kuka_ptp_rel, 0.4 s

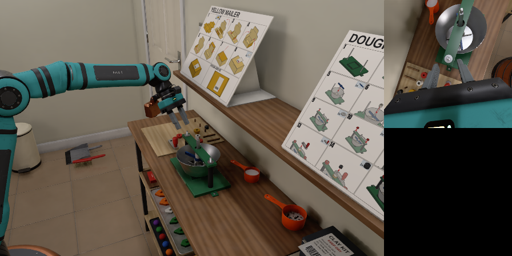R joints -24 16 85 -32 74 -95, 819 215 165, 31 -42 -85, -80 -60 -1, 44. Base. Camera 557 -900 722, 23 86 -45, 96 -27 -2

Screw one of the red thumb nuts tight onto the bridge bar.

PTP_REL {A1 -1.96, A2 0.84, A3 3.34, A4 -1.68, A5 -4.08, A6 4.74}
